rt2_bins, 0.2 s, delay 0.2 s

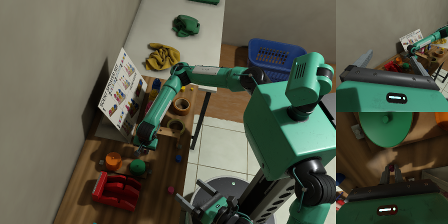R 541 -263 16, -4 -8 -100, 88 -47 0, 14. L 497 153 444, 52 -85 -13, -82 -44 -38, 110. Camera 766 530 1426, -23 -57 -79, -96 25 9

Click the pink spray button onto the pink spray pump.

0 128 128 155 129 128 143 255 128 128 128 128 128 128 0
